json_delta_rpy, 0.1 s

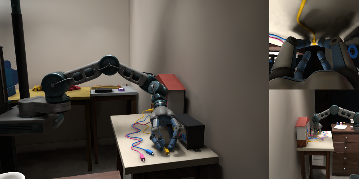R 687 -311 34, 1 -71 -70, 71 -49 50, 35, tips 0 -27 158, 27 0 158, 0 27 157, -27 0 157. Base. Camera 515 -1008 371, 7 98 -17, 100 -7 0

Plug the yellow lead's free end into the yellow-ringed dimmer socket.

{"arm": {"position": {"x": 0.0, "y": 0.0, "z": -1.9}, "grip": 0.16}}
